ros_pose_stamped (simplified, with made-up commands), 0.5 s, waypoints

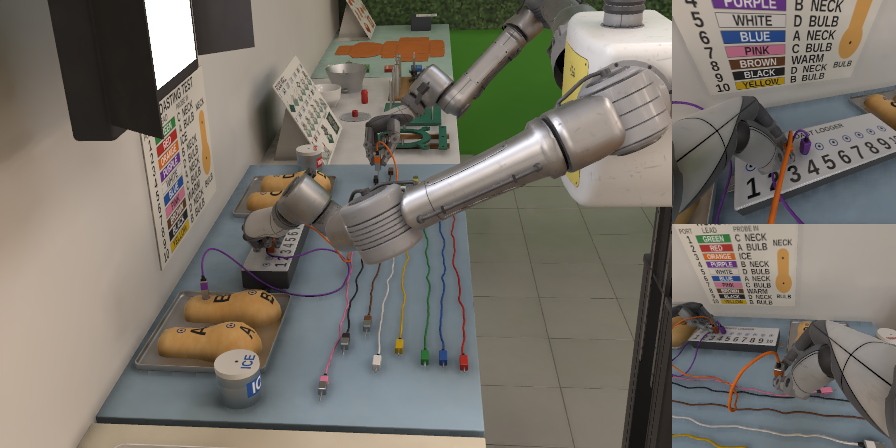R 495 -445 152, 10 57 -82, 98 -18 0, 2, tips 16 38 134, 17 63 135, 7 49 68, -11 46 60. L 711 -150 68, -1 -57 -82, -100 1 1, 0, tips 17 -39 134, 17 -62 136, 7 -48 67, -12 -47 60. Base. Camera 359 1365 801, 12 -90 -41, -99 -11 -5
right_pose: {position: {x: 0.4954, y: -0.4446, z: 0.1520}, orientation: {x: -0.731, y: -0.612, z: -0.233, w: 0.193}}
right_gripper: {position: 0.0019}
right_thumb: {thumb_x: 0.0165, thumb_y: 0.0377, thumb_z: 0.1338}
right_index: {index_x: 0.0170, index_y: 0.0630, index_z: 0.1352}
right_middle: {middle_x: 0.0069, middle_y: 0.0486, middle_z: 0.0678}
right_ring: {ring_x: -0.0108, ring_y: 0.0463, ring_z: 0.0602}
left_pose: {position: {x: 0.7113, y: -0.1499, z: 0.0682}, orientation: {x: 0.671, y: -0.679, z: 0.207, w: 0.215}}
left_gripper: {position: 0.0003}
left_thumb: {thumb_x: 0.0166, thumb_y: -0.0389, thumb_z: 0.1340}
left_index: {index_x: 0.0171, index_y: -0.0624, index_z: 0.1356}
left_middle: {middle_x: 0.0073, middle_y: -0.0484, middle_z: 0.0672}
left_ring: {ring_x: -0.0115, ring_y: -0.0467, ring_z: 0.0603}
base: {forward: 0.0000, left: 0.0000, turn_left: 0.000}

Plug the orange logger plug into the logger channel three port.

right_pose: {position: {x: 0.4959, y: -0.4448, z: 0.1519}, orientation: {x: -0.731, y: -0.612, z: -0.232, w: 0.193}}
right_gripper: {position: 0.0000}
right_thumb: {thumb_x: 0.0176, thumb_y: 0.0474, thumb_z: 0.1308}
right_index: {index_x: 0.0181, index_y: 0.0536, index_z: 0.1321}
right_middle: {middle_x: 0.0068, middle_y: 0.0481, middle_z: 0.0679}
right_ring: {ring_x: -0.0107, ring_y: 0.0458, ring_z: 0.0605}
left_pose: {position: {x: 0.7107, y: -0.1495, z: 0.0681}, orientation: {x: 0.671, y: -0.678, z: 0.212, w: 0.214}}
left_gripper: {position: 0.0135}
left_thumb: {thumb_x: 0.0150, thumb_y: -0.0290, thumb_z: 0.1343}
left_index: {index_x: 0.0161, index_y: -0.0720, index_z: 0.1356}
left_middle: {middle_x: 0.0063, middle_y: -0.0471, middle_z: 0.0766}
left_ring: {ring_x: -0.0107, ring_y: -0.0437, ring_z: 0.0704}
base: {forward: 0.0002, left: 0.0000, turn_left: 0.000}
